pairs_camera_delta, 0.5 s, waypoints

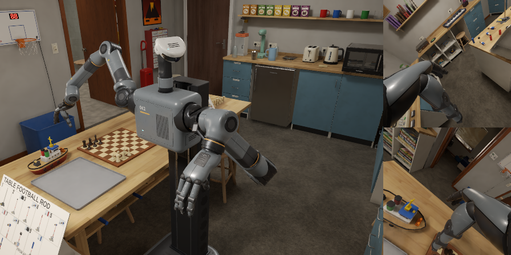R -763 -25 1720, -1 91 42, -88 -21 43, 96, tips 17 -13 122, 29 106 124, 6 107 125, -13 40 67. L 7 192 808, 0 91 42, 62 -33 72, 96, tips 17 13 122, 29 -106 123, 6 -107 125, -18 -107 121. Base. Camera 914, 0 -91 -42

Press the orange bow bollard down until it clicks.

R: position x=+7 y=+0 z=+2 rotation rx=-0.2 ry=+0.1 rz=-0.1 thumb thumb_x=+0 thumb_y=+0 thumb_z=+0 index index_x=+0 index_y=+1 index_z=+0 middle middle_x=+0 middle_y=+0 middle_z=+0 ring ring_x=+0 ring_y=+0 ring_z=+0 | L: position x=-1 y=+0 z=+0 | base forward=+0 left=+0 turn_left=+0.0
